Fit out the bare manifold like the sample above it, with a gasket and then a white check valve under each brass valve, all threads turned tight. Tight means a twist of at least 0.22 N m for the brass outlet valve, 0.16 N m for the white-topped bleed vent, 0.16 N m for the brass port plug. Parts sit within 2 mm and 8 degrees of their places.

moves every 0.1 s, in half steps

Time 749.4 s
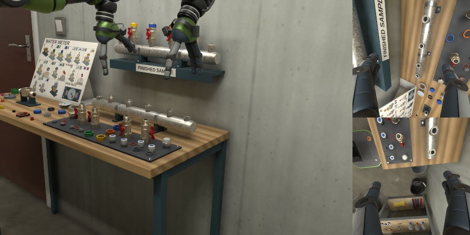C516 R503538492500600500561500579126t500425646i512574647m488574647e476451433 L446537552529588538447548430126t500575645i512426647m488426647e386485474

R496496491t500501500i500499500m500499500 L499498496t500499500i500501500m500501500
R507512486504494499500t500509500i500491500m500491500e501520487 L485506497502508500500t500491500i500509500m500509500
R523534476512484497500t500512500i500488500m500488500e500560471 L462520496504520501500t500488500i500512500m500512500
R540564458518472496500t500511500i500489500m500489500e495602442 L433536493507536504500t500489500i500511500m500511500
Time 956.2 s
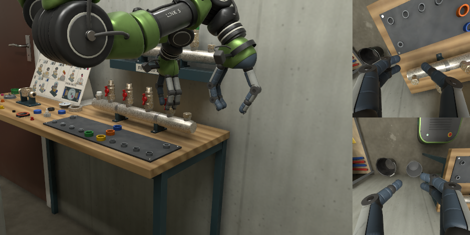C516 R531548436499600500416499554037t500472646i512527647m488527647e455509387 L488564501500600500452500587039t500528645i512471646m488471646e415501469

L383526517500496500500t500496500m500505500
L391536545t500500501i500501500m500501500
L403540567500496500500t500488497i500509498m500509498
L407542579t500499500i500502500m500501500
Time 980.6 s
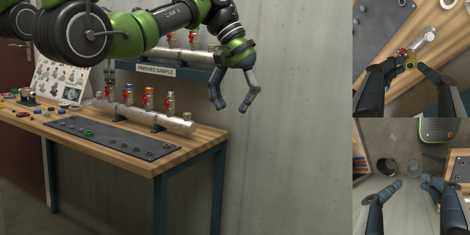C516 R531548437500600500416500554037t500472646i512527647m488527647e455509387 L434559573500600500494500600023t500521645i512481647m488480646e389506483

Lt500502500i500497500m500497500
Lt500503500i500496500m500496500
Lt500503500i500496500m500496500
Lt500503500m500498500
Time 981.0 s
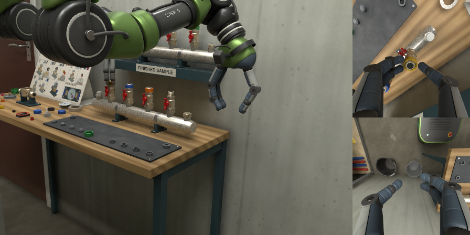C516 R531548437500600500416500554037t500472646i512527647m488527647e455509387 L434559573500600500494500600030t500523645i512476647m488476646e389506483

Lt500503500m500499500
Lm500499500
L498498498
L498482498
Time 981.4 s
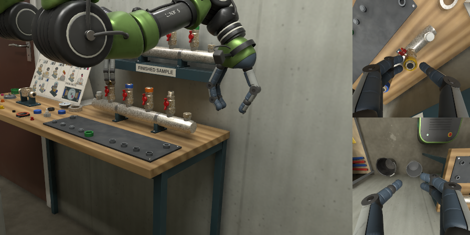C516 R531548437500600500416500554037t500472646i512527647m488527647e455509387 L434559573500600500494500600033t500526645i512475647m488475646e389506483

L497458497
L491438479
L479436452
L467454417
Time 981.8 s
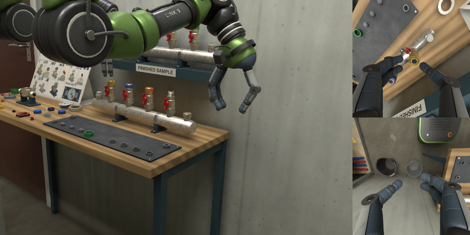C516 R531548437499600500416500554037t500472646i512527647m488527647e455509387 L432550569501600500494500600034t500526645i512475647m488475646e387507480

L459484392
L462516379
L472544377500500502500
L483564383
